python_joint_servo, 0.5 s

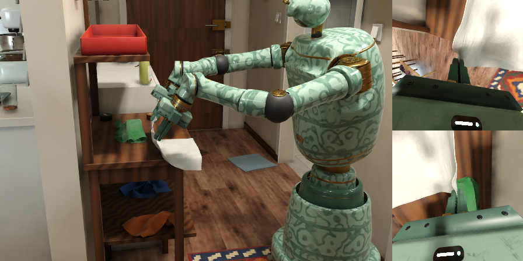R joints 95 21 -79 75 80 -83 -12, 720 -94 872, 54 10 -84, 84 1 54, 2. L joints 92 24 -74 76 78 -85 -15, 726 126 875, 55 -9 -83, -84 -1 -55, 2. Torso joints 199. Base. Camera 848 1419 1324, -18 -93 -31, -98 19 0
right.servo_j([1.654, 0.365, -1.384, 1.310, 1.389, -1.450, -0.212])
right.gripper.move(0.002)
left.servo_j([1.605, 0.423, -1.291, 1.327, 1.369, -1.476, -0.268])
left.gripper.move(0.002)
torso.move(0.199)
base.move(0.000, 0.000, 0.000)

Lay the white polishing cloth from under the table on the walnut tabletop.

right.servo_j([1.636, 0.465, -1.409, 1.579, 1.271, -1.488, -0.018])
right.gripper.move(0.001)
left.servo_j([1.587, 0.546, -1.330, 1.606, 1.258, -1.486, -0.089])
left.gripper.move(0.000)
